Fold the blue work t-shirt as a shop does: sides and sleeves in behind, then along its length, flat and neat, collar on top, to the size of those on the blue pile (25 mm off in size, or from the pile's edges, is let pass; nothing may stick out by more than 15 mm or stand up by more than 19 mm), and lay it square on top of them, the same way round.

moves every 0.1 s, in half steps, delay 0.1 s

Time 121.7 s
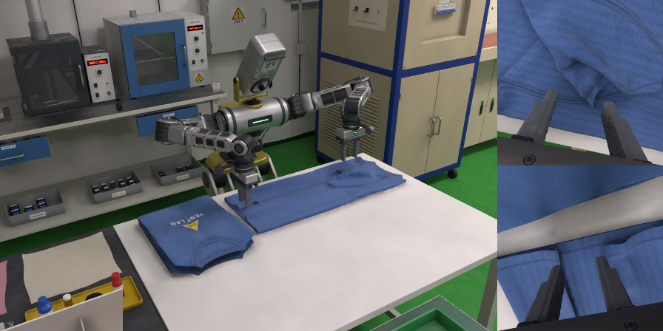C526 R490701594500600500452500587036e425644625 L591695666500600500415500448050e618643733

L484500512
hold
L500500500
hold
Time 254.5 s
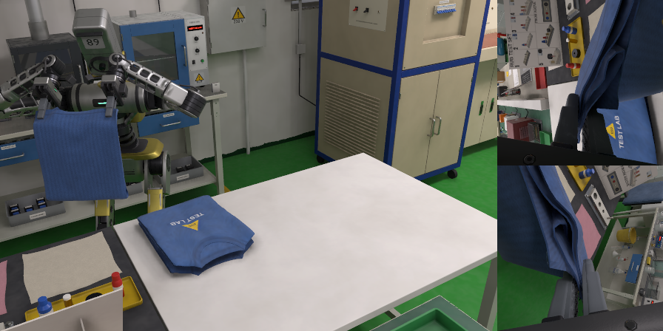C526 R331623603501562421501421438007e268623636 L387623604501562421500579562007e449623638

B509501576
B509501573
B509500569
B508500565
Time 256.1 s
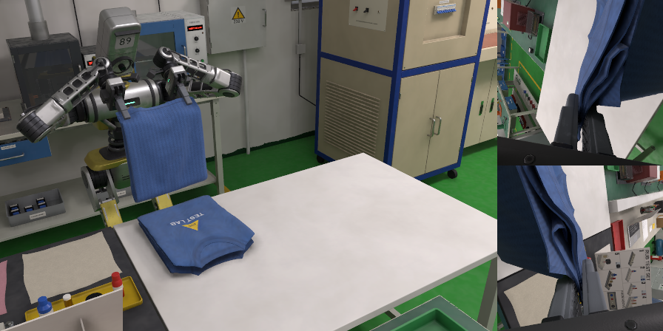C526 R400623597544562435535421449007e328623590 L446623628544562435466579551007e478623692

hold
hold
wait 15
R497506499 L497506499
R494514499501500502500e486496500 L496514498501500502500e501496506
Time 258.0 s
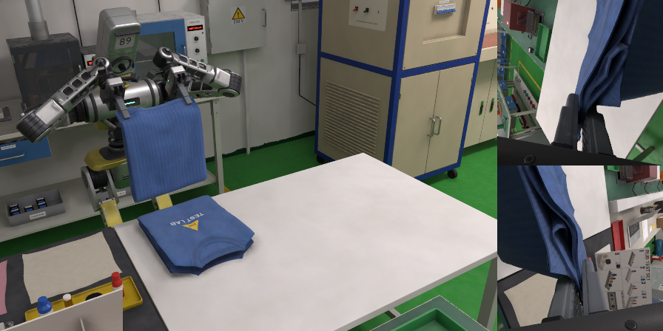C526 R399623597544562435535421449007e328623590 L445623628544562435466579551007e478623692

R494516499e481492500 L495518496e504492510
R496514500501502502500e484494501 L496516498501500502500e505492508
R494516499e486496500 L496518498501502502500e504496510
R494518499503502501500e484496501 L496518498e505500508
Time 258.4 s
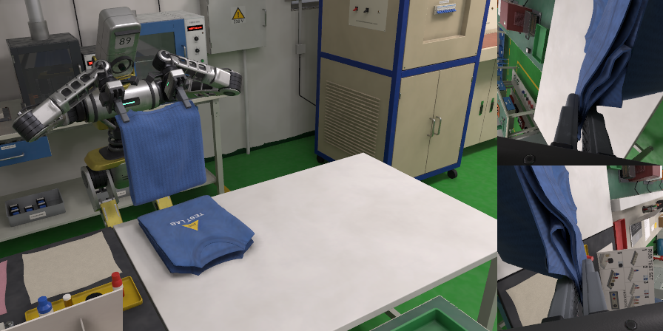C526 R398626597543563435535422448007e325622590 L444626628544562435465578552007e479622693

R496518500e484496501 L496518498501502502500e503496508
R497518499e487498501 L499518498e504496510
R497520499501500502500e488498500 L499520498501500502500e504496510
R497522499502500503500e489496502 L499522498504500502500e505498508
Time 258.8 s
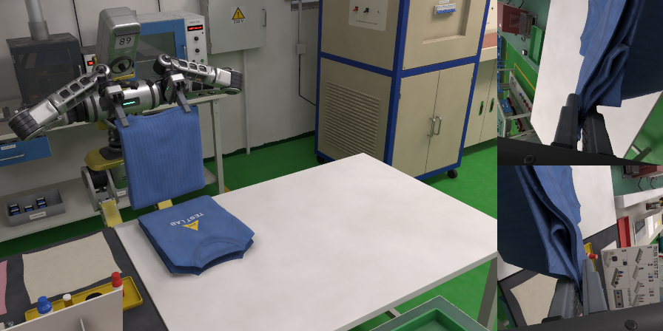C526 R397631597542563435534423447007e322621590 L444631627542563435465577553007e480621695

R499524498e489498502 L501524497e504500507
R502526499503500501500e491500501 L501526497501500502500e503500508
R503528498504500502500e491500501 L501528497502500503500e505500508
R502526496504500502500e491500501 L503526498504500502500e506500510
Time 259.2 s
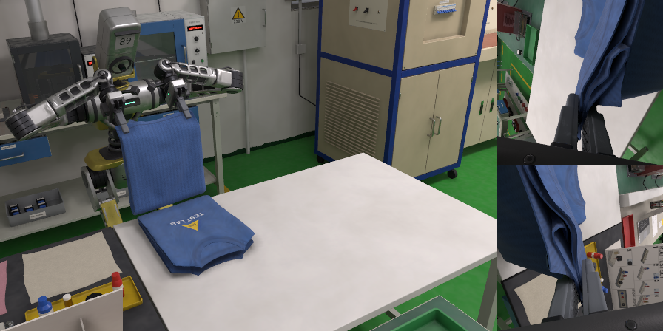C526 R397635597541565436535424446007e320621590 L444635626541565436465576555007e480621696

R503522493504500502500e491498501 L504522495504500502500e503498508
R504516491504500502500e494496501 L506516491504500502500e501496506
R508510483505500504500e498498501 L511510484504500502500e501498502
R514508477505500504500 L514506477505500504500
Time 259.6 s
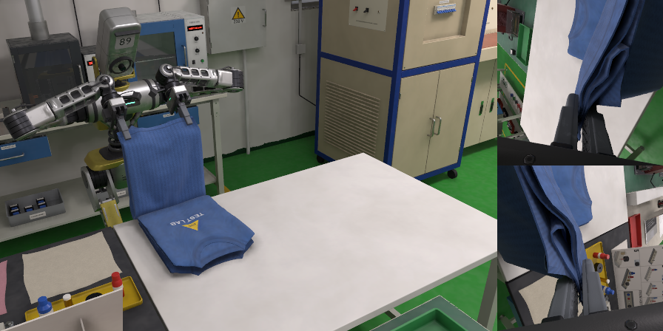C526 R398640595540568438537426443007e318621590 L445640625540568438463574557007e481621698

R518506472505500504500 L517506471505500504500
R519506470505500504500 L519506470505500504500
R519506470507500503500 L519506470507500503500
R518506472507498503500 L517504471507500503500
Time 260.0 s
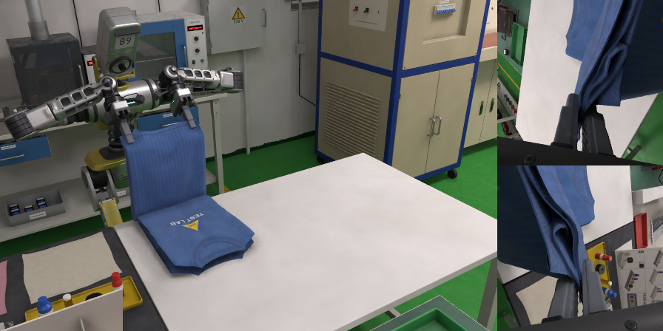C526 R402642589537571441539430440007e320622590 L449642619538571441461570560007e480622696

R517506471507498503500 L518506472506500506500
R518506472508500505500 L518506472506500506500
R518508472508500505500 L518508472508500505500
R516510473506500506500 L516510473508500505500
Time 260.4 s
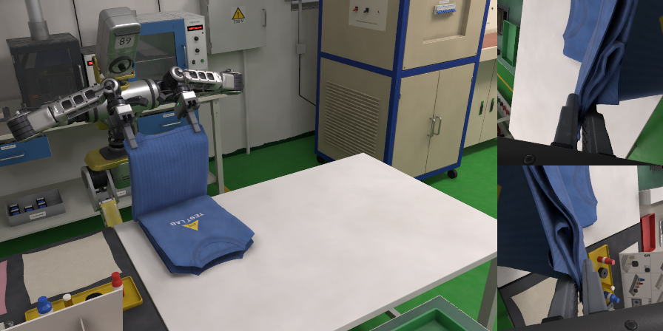C526 R406643583536575444540434437007e321623590 L452643613536575444459566563007e480623695

R515512472508500505500 L516512473508500505500
R516514473508500505500 L516514473508500505500
R515516474509500506500 L515516474509500506500
R516518476509500506500 L516518476509500506500
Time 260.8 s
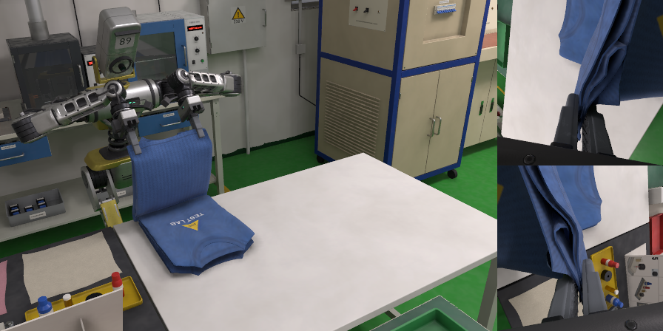C526 R410645578533579449543439433007e325624590 L456645608533579449457561567007e478624691

R516518476508500505500 L516518476508500505500
R514518477508500505500 L516518476508500505500
R512518478508500505500 L514518477508498505500
R512518478508500505500 L512518478508500505500
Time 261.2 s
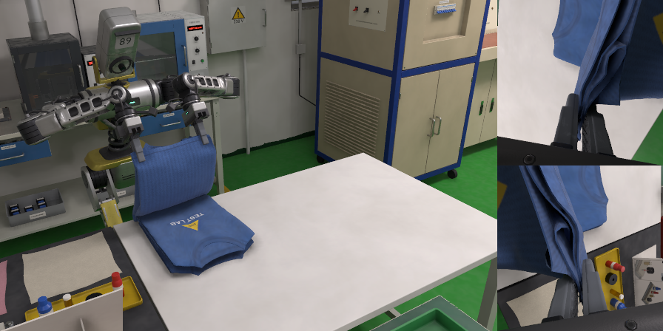C526 R413649572529583453545445430007e328625590 L460649602529584454455555570007e477625688

R512516478508500505500 L512516481508500505500
R513516480508500505500 L512514481508500505500
R512516481508500505500 L512514481508500505500
R510516482508500505500 L512516481507500503500
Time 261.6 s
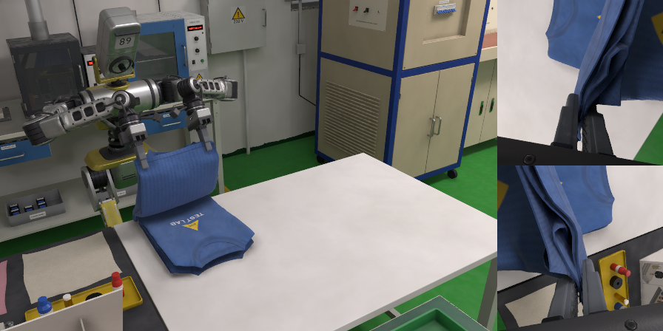C526 R416653568526587458547451427007e332626590 L462653598526587459453549573007e475626684

R511514484507500503500 L511516484505500504500
R509514485507500503500 L509514485505500504500
R509514485505500504500 L509514485505500504500
R509514485505500504500 L509514485507500503500
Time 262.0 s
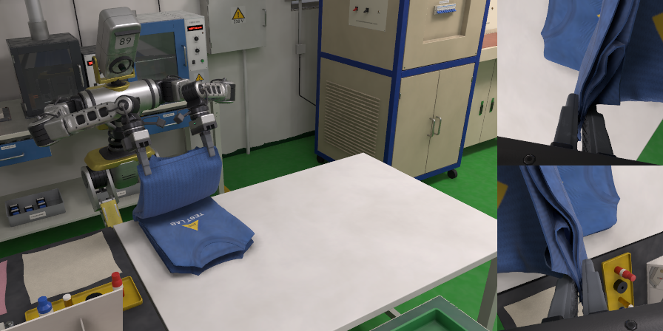C526 R418656564524590463549456424007e336627591 L465656594524590463451544575007e472627681

R508514486505500504500 L508514486507500503500
R509512488506500501500 L509512488504500502500
R507512489506500501500 L509512488504500502500
R507512489504500502500 L509512488505500504500
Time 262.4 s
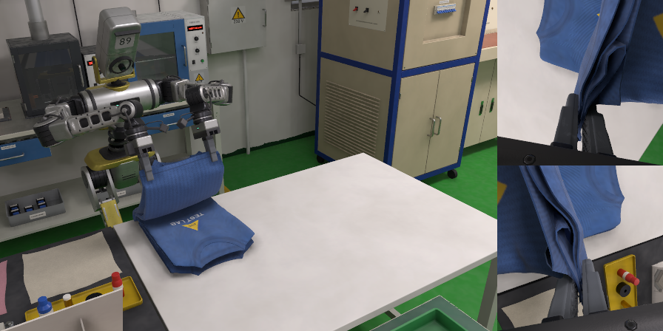C526 R420660561522592467549460423007e340629592 L467660591521592466450540577007e469628677

R507512489505500504500 L507512489505500504500
R507510489505500504500 L505510490504500502500
R507510489504500502500 L507510489506500501500
R505510490504500502500 L505510490
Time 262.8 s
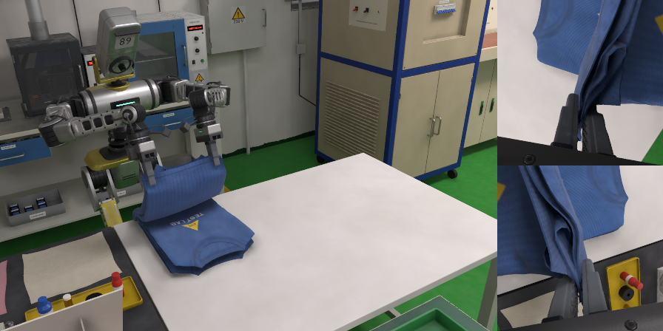C526 R422662558519593470551464421007e344629593 L468662588519593469450536579007e466629674

R503508493 L504508495503500501500
hold
L500500500
hold
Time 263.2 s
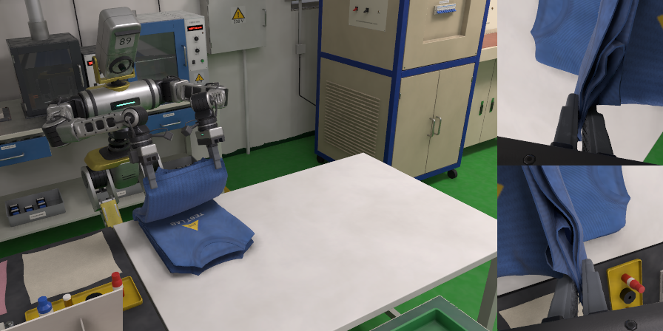C526 R423664557518594471551466421007e345629593 L469664587519594471449534579007e466629673

hold
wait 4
R498500501 L498498501 B501500500
R495500503 L495500503 B502500502
R492500505 L493500504 B504500503
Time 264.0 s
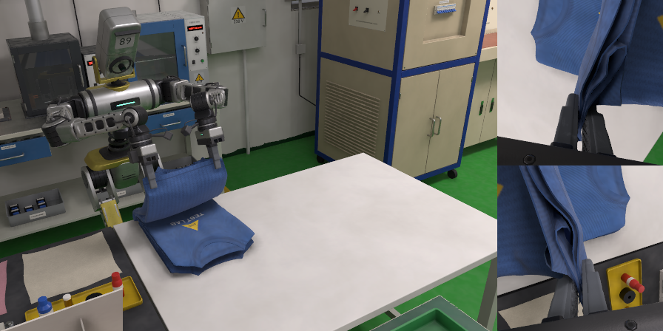C526 R423663557519594471551466421007e345629593 L469663587519594471450535579007e466629673

R491500508 L493500507 B505500504
R489500509 L490500506 B506500505
R485500509500502500500 L485500507501502502500 B508500506
R480500513 L482500509 B510500507
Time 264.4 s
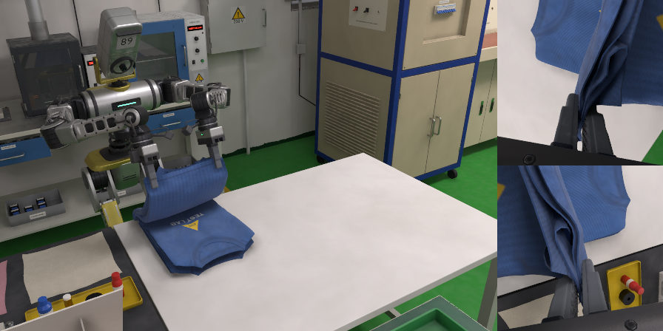C526 R423663558519594471552465422007e345630590 L470663588519594471449534579007e468629673

R477500512503504501500 L479500508500502500500 B511500508
R472500512 L477500509500502500500 B511500508
R472500515500502500500 L474500511500504500500 B512500509
R467500516500502500500 L471500511 B513500510
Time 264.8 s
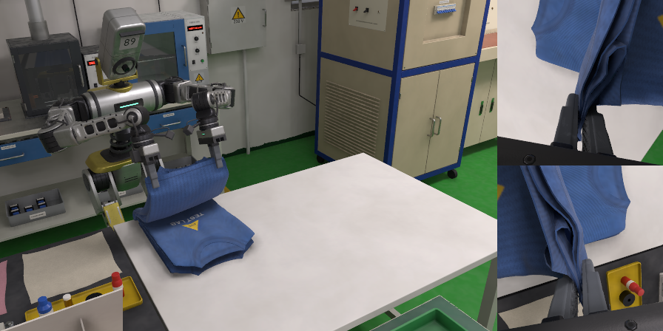C526 R424663558519594471552466422007e345631583 L470663589519594471448535578007e473630673

R466500517501504502500 L469500510501504502500 B515500511
R463500516501504502500 L467500511501504502500 B515500512
R464500518500504500500 L467500511500504500500 B516500512
R459500518500504500500 L464500510500504500500 B516501512
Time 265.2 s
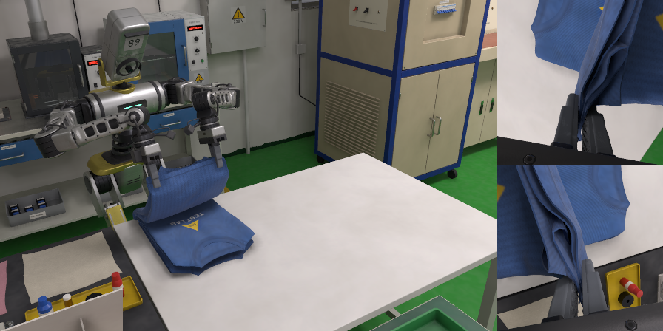C526 R425663558519594471552465422007e345632575 L471663589519594471448535578007e479630672

R457500517501504502500 L463500509500504500500 B517501512
R457502517503506501500 L461500510503504501500 B517500513
R457500517503506501500 L461500510503506501500 B517500513
R454500517501504502500 L460500508500506500500 B517500513
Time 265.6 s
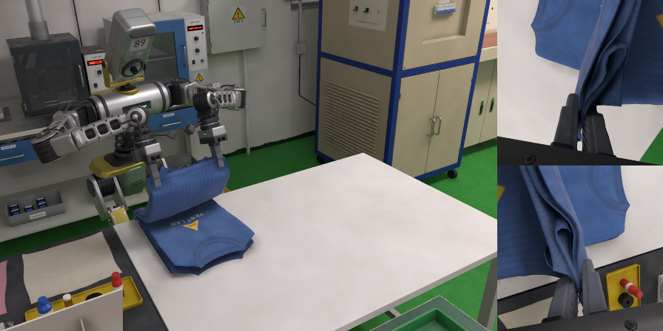C526 R425664558519594472552466422007e346633570 L471663589519594472447534578007e483631671

R457500517500504500500 L461500510500506500500 B517500512
R457500517500506500500 L460500508 B516500512
R456500516501506502500e462496500 L460500508501504502500 B516500512
R458500516501504502500e465496501 L463500509500506500500 B515500512
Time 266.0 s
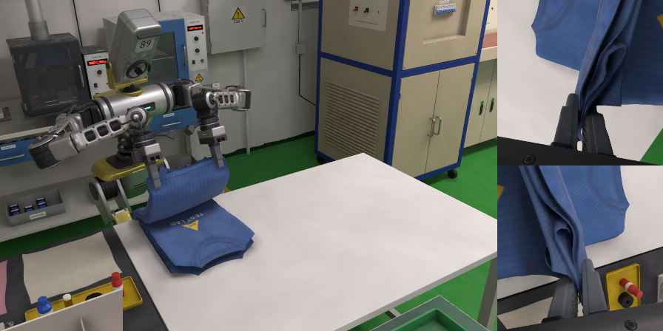C526 R425663558519594471552465422007e347633562 L471663589519594472447534578007e487631669

R462500514501504502500e465500501 L465500508500506500500 B515500511
R462500514501504502500e468500501 L465500505 B514501511
R462498512500504500500 L468500506501504502500 B514500510
R465500512500504500500 L471500506501504502500 B512500509
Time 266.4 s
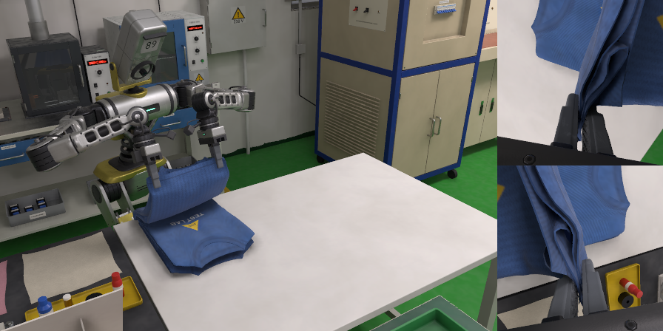C526 R425664558519594471552466422007e348633557 L471663589519594472447534578007e491631667

R467500511503504501500 L472500504500504500500 B511500508
R470500509501504502500 L473498502500504500500 B510500508
R475500509500504500500 L479500504500504500500 B509500507
R478500507 L480500503e498492497 B508500506
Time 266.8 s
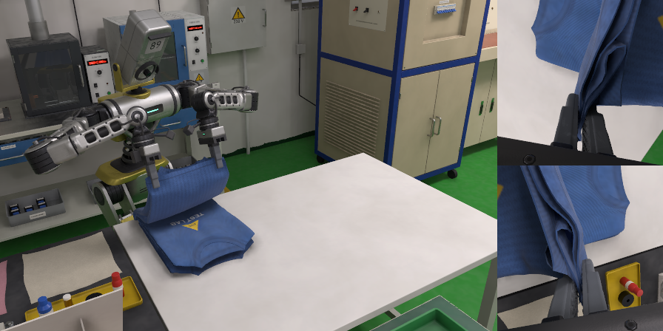C526 R425664558519594471552466422007e348633552 L471663588519594471448534578007e495631664

R480500505501502502500 L482500502500502500500 B506500505
R483500503501502502500 L486500500 B505500504
R487502501 L490502499503502501500
R491498501500502500500 L492500498 B502500501
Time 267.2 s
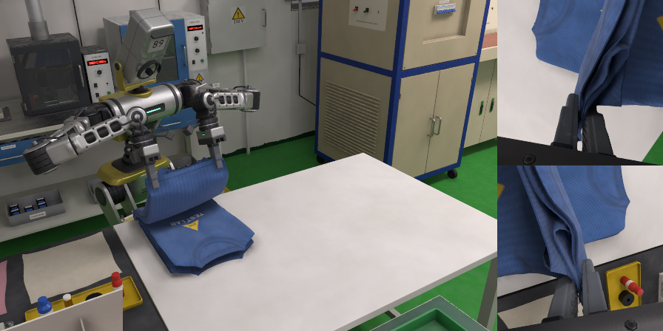C526 R424664557519594472552466421007e348632551 L470664588519594471448534578007e496630664

R493498500 L493498497500502500500
hold
R497500499 L499500498
hold
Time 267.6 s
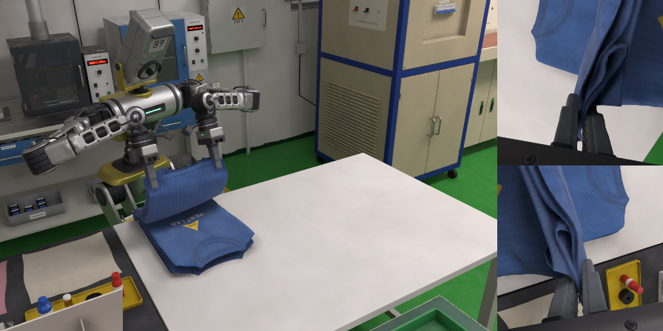C526 R423663557518594471551466421007e348632550 L470663587519594471449534579007e495630662

hold
hold
L500500500
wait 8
R504502495503500501500 L504502495503500501500
R505506490505500504500 L505506490505500504500
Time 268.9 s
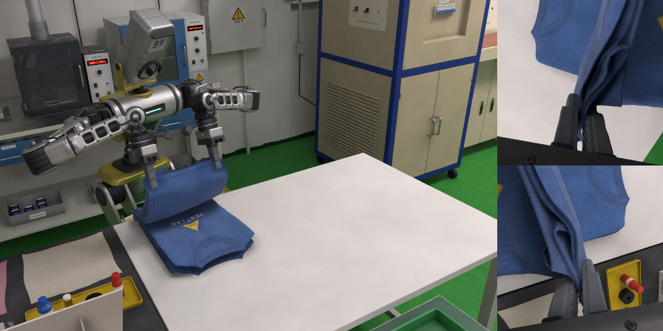C526 R423663557518594472551466421007e348633550 L470664587518594472449534579007e495630662

R507508484508500505500 L507508484508500505500
R508510483508500505500 L508508483509500506500
R512510481510500505500 L510510482509500506500
R513512480511500507500 L513512480510500505500
